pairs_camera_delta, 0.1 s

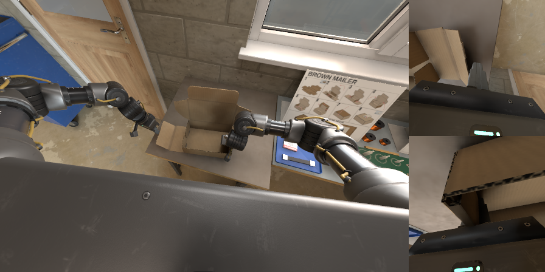R 141 33 779, 6 8 99, -99 -13 7, 9. L -259 -24 777, 23 44 87, -86 -33 39, 0. Base. Camera 725, 0 -47 -88

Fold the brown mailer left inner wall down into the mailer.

R: position x=+1 y=+1 z=+8 rotation rx=+1.6 ry=+0.4 rz=+0.0 grip=-1 | L: position x=+34 y=+1 z=-2 rotation rx=+0.0 ry=+2.7 rz=-1.4 grip=+1
